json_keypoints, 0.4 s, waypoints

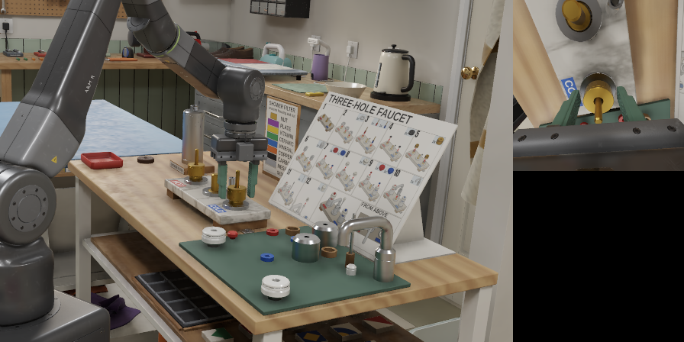R 584 -82 73, 0 0 -100, 81 -59 0, 53. Base. Camera -631 -896 495, 82 52 -25, 55 -84 6
{"arm": {"points": [584.4, -81.5, 192.9, 554.8, -59.9, 72.9, 613.6, -103.2, 72.9]}, "base": [0.0, 0.0, 0.000]}

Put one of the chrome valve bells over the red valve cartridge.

{"arm": {"points": [584.8, -98.2, 243.6, 553.6, -79.0, 123.6, 615.5, -117.7, 123.5]}, "base": [-0.1, -0.1, 0.000]}
